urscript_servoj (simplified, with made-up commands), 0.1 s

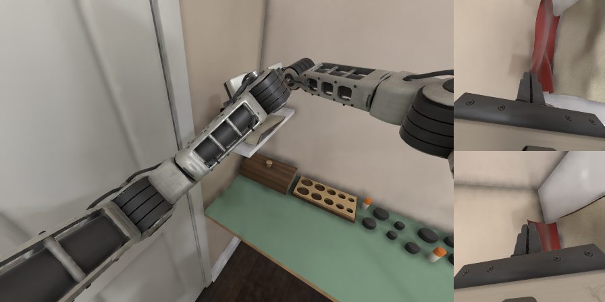R joints 101 17 -105 44 -95 26 95, 787 -134 442, 88 25 -41, -29 -41 -87, 2. L joints 66 -13 -45 75 -19 -98 -18, 618 -13 442, 87 28 -42, -29 -41 -87, 2. Torso joints 484. Base. Head 0 34. Camera 128 0 615, 83 0 -56, 0 -100 0
right: servoj([1.7563, 0.2962, -1.8301, 0.7621, -1.6592, 0.4464, 1.6495])
right: rq_move(251)
left: servoj([1.1486, -0.2320, -0.7919, 1.3117, -0.3345, -1.7028, -0.3206])
left: rq_move(251)
set_torso([0.484])
set_base([0.000, 0.000, 0.0000])
set_head([0.0006, 0.5988])

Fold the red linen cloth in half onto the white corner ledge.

right: servoj([1.7620, 0.3429, -1.8567, 0.8361, -1.7082, 0.4266, 1.7162])
right: rq_move(255)
left: servoj([1.1313, -0.2477, -0.8114, 1.3119, -0.3505, -1.7099, -0.3000])
left: rq_move(255)
set_base([0.000, 0.000, 0.0001])
set_head([0.0034, 0.5984])
